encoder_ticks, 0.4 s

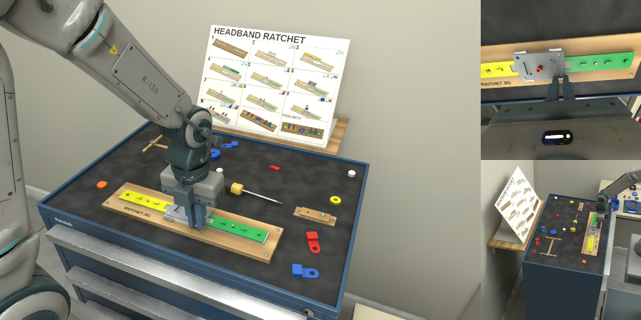R joints 11 7 -2 135 0 37 -15, 380 -72 37, 0 -1 -100, 5 -100 1, 8. Torso joints 550. Base. Camera -39 -368 538, 74 35 -57, 43 -90 0
2168,2125,2026,3589,2046,2474,1873,8,550,0,0,2048

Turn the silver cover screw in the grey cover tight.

2180,2126,2034,3588,2050,2475,1792,23,550,0,0,2048
